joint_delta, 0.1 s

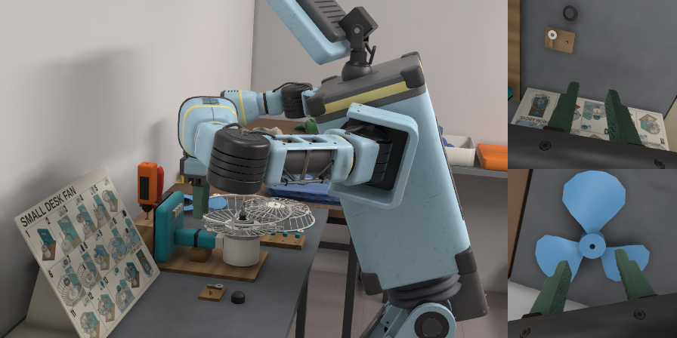R joints 105 51 -97 60 -87 77 -28, 581 -476 87, 0 0 -100, -59 80 0, 52. L joints 121 58 -91 128 98 -93 -111, 380 242 232, 0 0 -100, 1 100 0, 32. Torso joints 452. Base. Camera -1 1709 734, 18 -95 -26, -98 -19 5

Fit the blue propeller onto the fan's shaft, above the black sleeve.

R475492500483499477492500 B500500500
